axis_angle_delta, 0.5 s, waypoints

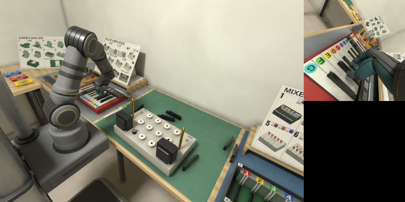R 374 248 72, 8 3 -100, -1 100 3, 18, tips 13 24 105, 18 54 105, 4 55 105. Base. Camera -87 -539 610, 65 51 -56, 64 -77 5

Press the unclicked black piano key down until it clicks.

position: 2.0 -1.0 -1.1; rotation: -0.86 0.50 -0.05 9.0; gripper: 1.8; thumb: 0.0 0.0 0.0; index: 0.0 0.0 0.0; middle: 0.0 0.0 0.0
base: 0.0 0.0 0.0
